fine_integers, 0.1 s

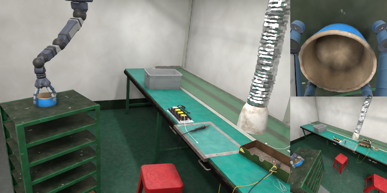R 238 -450 233, 6 7 -100, -97 -24 -7, 150, tips 0 -86 147, 86 0 147, 0 85 147, -86 0 147. Base. Camera 1767 -1126 849, -62 70 -34, 73 68 6
23831,-44999,23279,-24072,18806,-40,15010,0,-8624,14690,8593,-11,14660,-36,8539,14716,-8620,1,14706,0,0,0

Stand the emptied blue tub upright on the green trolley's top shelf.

23839,-45000,23479,-24289,18462,-143,15010,0,-8614,14697,8583,1,14667,-36,8515,14734,-8627,14,14705,1,23,1
